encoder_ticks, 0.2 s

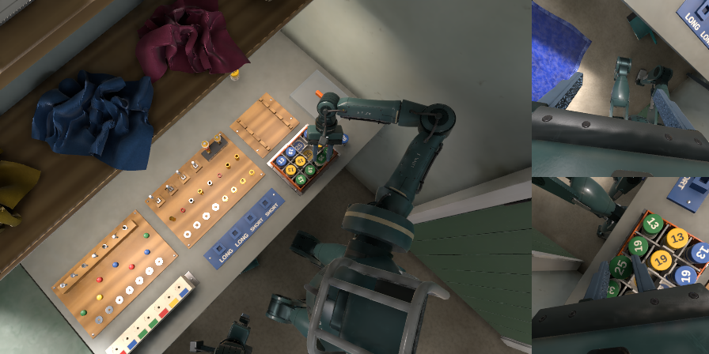R joints 54 106 -71 111 -55 83 -113, 245 -414 92, -20 51 -84, 92 38 0, 35. L joints 113 59 -85 135 116 -99 78, 288 198 230, 0 -1 -100, 0 -100 1, 110. Torso joints 278. Base. Camera 292 -33 1239, 9 -21 -97, -93 -38 0
2663,3250,1245,3313,1424,2995,765,35,3335,2720,1083,3582,3373,926,2940,110,278,0,0,2048

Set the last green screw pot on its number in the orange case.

2642,3231,1214,3303,1407,2950,747,29,3335,2721,1083,3582,3373,926,2940,110,278,0,0,2048
